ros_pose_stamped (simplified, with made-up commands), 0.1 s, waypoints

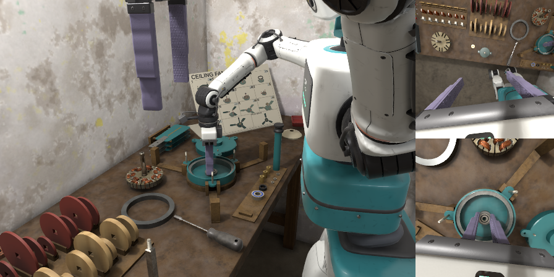R 423 -301 41, 0 0 -100, 24 -97 0, 31. L 362 251 492, 0 0 -100, 0 -100 0, 128. Base. Camera 204 715 626, 19 -89 -41, -98 -20 -3
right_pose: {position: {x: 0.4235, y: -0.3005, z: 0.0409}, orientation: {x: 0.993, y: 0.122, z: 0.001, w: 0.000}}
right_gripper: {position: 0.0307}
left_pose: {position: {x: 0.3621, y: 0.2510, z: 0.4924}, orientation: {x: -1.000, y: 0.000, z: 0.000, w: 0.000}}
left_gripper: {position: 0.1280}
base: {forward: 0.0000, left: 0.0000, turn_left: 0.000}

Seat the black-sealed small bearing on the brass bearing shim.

right_pose: {position: {x: 0.4236, y: -0.3006, z: 0.0401}, orientation: {x: 0.993, y: 0.121, z: 0.001, w: 0.000}}
right_gripper: {position: 0.0417}
left_pose: {position: {x: 0.3615, y: 0.2518, z: 0.4925}, orientation: {x: -1.000, y: 0.000, z: 0.000, w: 0.000}}
base: {forward: -0.0002, left: 0.0000, turn_left: 0.001}
